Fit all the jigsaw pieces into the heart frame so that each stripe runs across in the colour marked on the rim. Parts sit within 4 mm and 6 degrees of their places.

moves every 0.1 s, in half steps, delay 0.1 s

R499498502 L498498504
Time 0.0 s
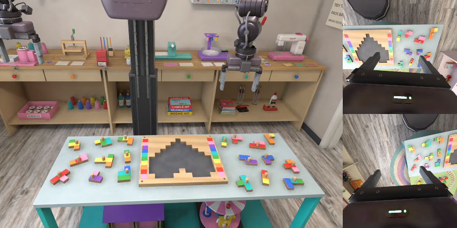C531 R375565443500600500600500497110e342465503 L565590451500600500600500497110e586480510

B501504501
R498500504 B503513504
B506525508
B509536511
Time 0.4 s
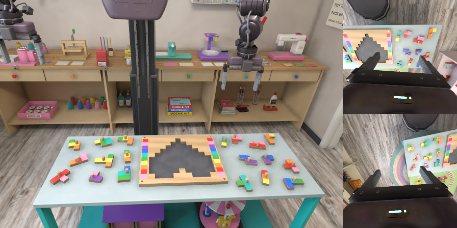C531 R377566441501600500600499498110e345465502 L567589451501600500600499498110e588480510

B512545514
L513504500 B513551516
B513553516
B512551515
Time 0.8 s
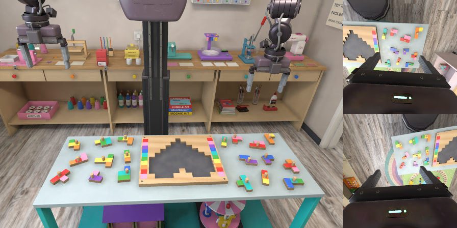C531 R405566431500600500600500502110e366464491 L594590450500600500600500502110e608480510

B511545514
B509538512
B507528509
B504516505
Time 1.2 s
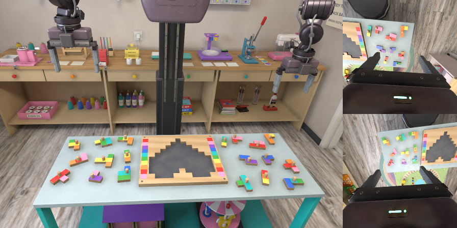C531 R428565425500600500600500506110e388465483 L617590450499600500600501506110e630480512

hold
hold
hold
hold
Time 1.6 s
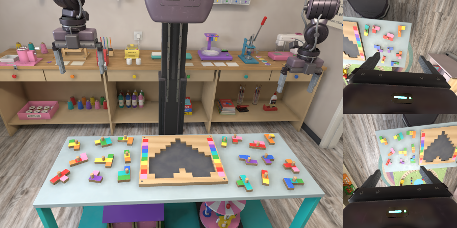C531 R430566424500600500600500506110e392465481 L619590450500600500600500507110e634480512

hold
hold
hold
hold
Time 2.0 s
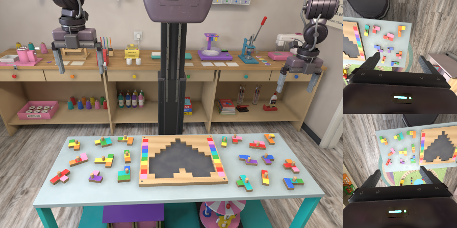C531 R431566424500600500600500507110e393465480 L619590450500600500600500507110e634480512

hold
hold
hold
R496498502
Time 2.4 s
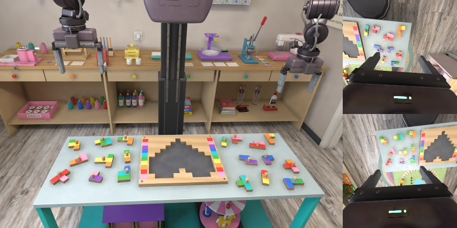C531 R431566424500600500600500507110e393465481 L619590450500600500600500507110e634480512

R494496501
R489496503499502502500
R481494504498502503500
R472492506498502503500e499490509
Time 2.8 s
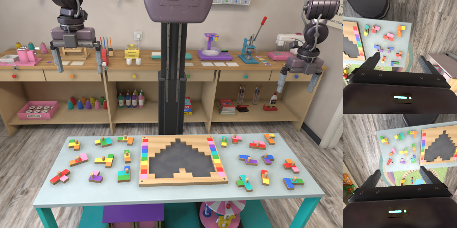C531 R429565424499600500600501506110e392465481 L619590450500600500600500507110e634480512

R468490506498502503500e499488513
R464490508498502503500e498490515
R460490510498504503500e494494517
R458490511497504505500e492492521
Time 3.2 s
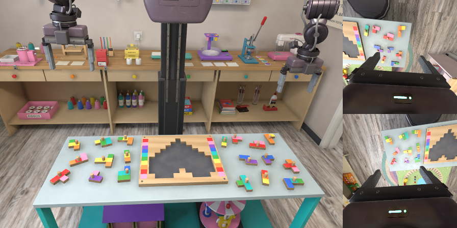C531 R422563425497600498600503504110e391463485 L619590450500600500600500507110e634480512

R454490513497504505500e492492524
R452488517497506505500e492494528
R452490520498506503500e491496530
R451492521498504503500e490496531
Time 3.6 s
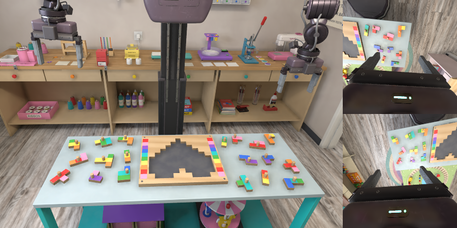C531 R412561427493600496600507500110e388462492 L619590450500600500600500507110e634480512

R452492524498504503500e489498533
R454496528497506501500e488502535
R457500530e487506536
R463502533500504500500
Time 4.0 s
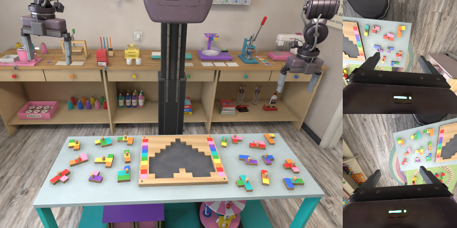C531 R402560432492600494600508496110e385462501 L619590450500600500600500507110e634480512

R469506535500504500500
R473510535499502497500
R480512535500500496500e486522534
R488516535500500496500e484532530
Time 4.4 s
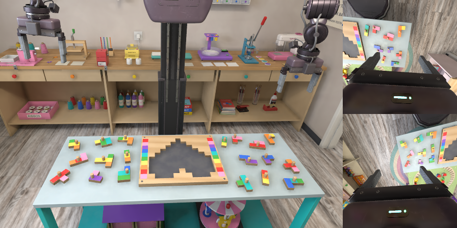C531 R395562439494600494600506494110e382465509 L619590450500600500600500507110e634480512

R494522532500498496500e484532530
R502524530500494493500e487534525
R511526528501492491500e486540522
R517526525501492491500e488544516
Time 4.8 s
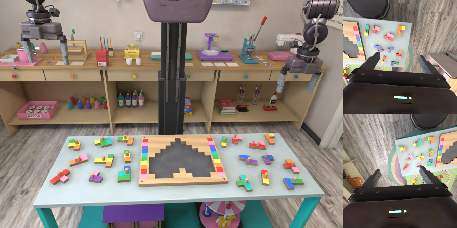C531 R395567446499600494600501497110e379472517 L619590450500600500600500507110e634480511

R524528522501490491500e488546511
R532528517501486491500e489544507
R538526515501484491500e490544501
R539524513501484491500e492544497
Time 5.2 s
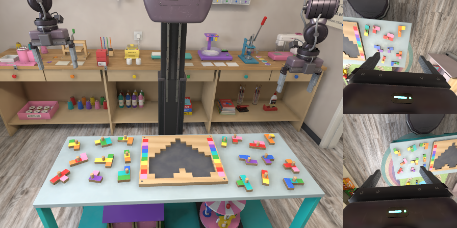C531 R401573449506600495600494507110e376480520 L619590450500600500600500507110e634480511

R543522511501482491500e495544490
R545520507500480493500e495538485
R545518504499478494500e496532483
R545516504499476494500e497534479
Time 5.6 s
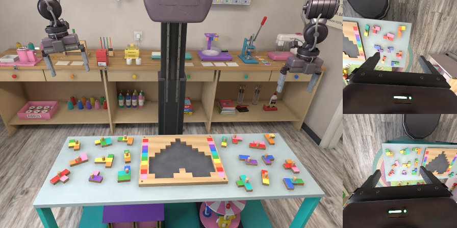C531 R410578451513599497597488521110e375489519 L619590450500600500600500507110e634480511

R543512503499476497500e498528477
R541508502498476499500e498520473
R537510505499476497500e500518474
R535504501498476499500e503514473
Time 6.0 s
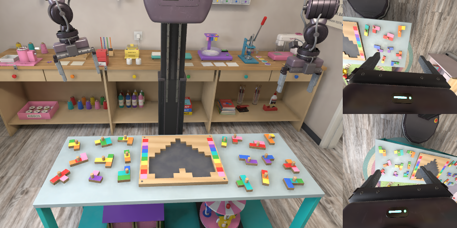C531 R420581451515599499591486538110e375494515 L619590450500600500600500507110e634480512

R529502502497474501500e504510472
R525502502498476503500
R521500501498478503500
R518498502498478503500
